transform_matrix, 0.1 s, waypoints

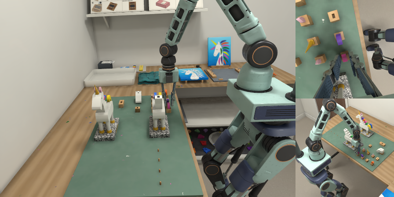R 380 -158 68, 0 -1 -100, -100 -2 0, 25. Base. Camera 453 825 547, 3 -91 -42, -100 -2 -4
matrix: 0.018 -1.000 0.000 0.380 -1.000 -0.018 -0.007 -0.158 0.007 0.000 -1.000 0.068; gripper: 0.025
base: 0.000 0.000 0.000

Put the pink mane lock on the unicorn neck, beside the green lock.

matrix: 0.014 -1.000 0.001 0.380 -1.000 -0.014 -0.006 -0.158 0.006 -0.001 -1.000 0.068; gripper: 0.007
base: 0.000 0.001 0.000
